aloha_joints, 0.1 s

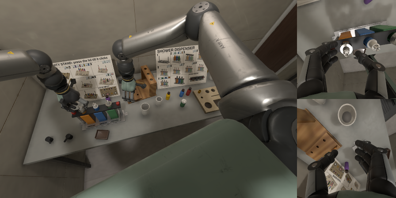R joints 100 22 -117 92 -67 9 18, 551 -123 167, -1 0 -100, -77 63 0, 44, tips 0 -32 145, 23 30 147, 0 30 147, -23 30 147. L joints 108 23 -127 90 -60 16 -141, 580 165 193, 1 0 -100, -46 -89 -1, 46, tips 0 32 145, 23 -30 147, 0 -32 147, -23 -30 147. Torso joints 828. Base. Head -26 55. Camera 122 -31 743, 51 -25 -82, -43 -90 0
[1.890, 0.402, -2.221, 1.572, -1.047, 0.281, -2.466, 0.36, 0.000, 0.032, 0.145, 0.023, -0.030, 0.147, 0.000, -0.032, 0.147, -0.023, -0.030, 0.147, 1.744, 0.390, -2.043, 1.602, -1.162, 0.149, 0.321, 0.35, 0.000, -0.032, 0.145, 0.023, 0.030, 0.147, 0.000, 0.030, 0.147, -0.023, 0.030, 0.147, 0.828, 0.000, 0.000, 0.000, -0.446, 0.959]

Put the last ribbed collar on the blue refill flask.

[1.960, 0.416, -2.197, 1.597, -1.099, 0.333, -2.465, 0.35, 0.000, 0.031, 0.145, 0.023, -0.030, 0.147, 0.000, -0.031, 0.147, -0.023, -0.029, 0.147, 1.744, 0.390, -2.043, 1.602, -1.162, 0.149, 0.321, 0.35, 0.000, -0.032, 0.145, 0.023, 0.030, 0.147, 0.000, 0.030, 0.147, -0.023, 0.031, 0.147, 0.828, 0.000, 0.000, 0.000, -0.445, 0.959]
